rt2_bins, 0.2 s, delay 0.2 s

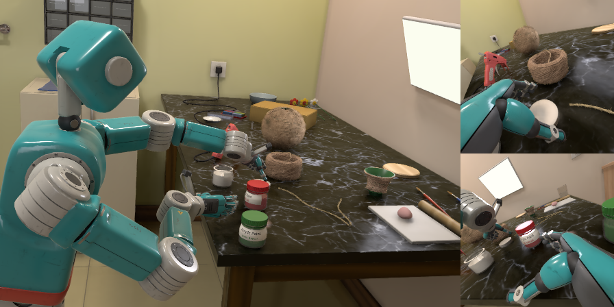R 385 187 46, 25 95 -21, 97 -26 -1, 63, tips 10 -13 78, 14 76 78, 2 76 79, -8 76 77, -18 74 64. L 551 361 45, 60 -2 -80, -19 -98 -11, 63, tips 10 8 81, 14 -70 82, 3 -70 82, -8 -71 80, -18 -69 67. Camera 164 -834 476, 22 93 -29, 97 -20 9

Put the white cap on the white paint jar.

0 128 128 128 128 128 128 0 128 128 128 128 128 128 128 128 128 128 128 128 128 128 128 128 129 119 128 130 126 0 128 128 128 128 128 128 128 128 128 128 128 128 128 128 128
